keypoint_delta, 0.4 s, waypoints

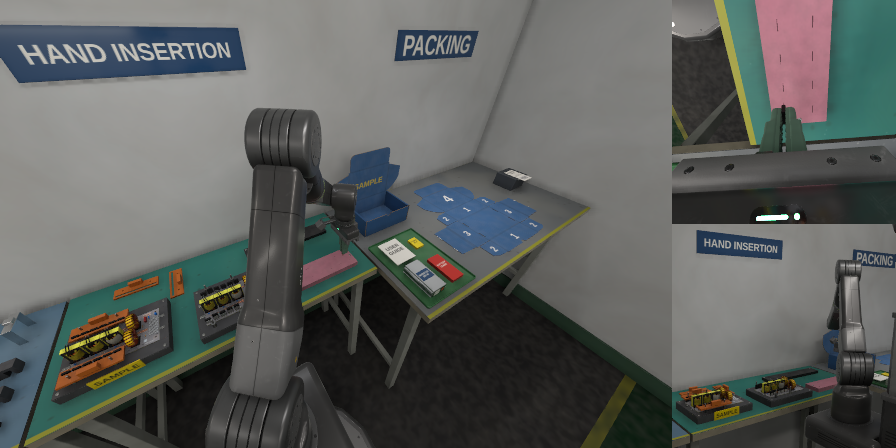R 28 608 622, 0 100 0, -51 0 86, 4. Base. Camera 701, 0 62 78, 100 0 0

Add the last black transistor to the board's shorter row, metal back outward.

R364456416498499504503499496 B500500500
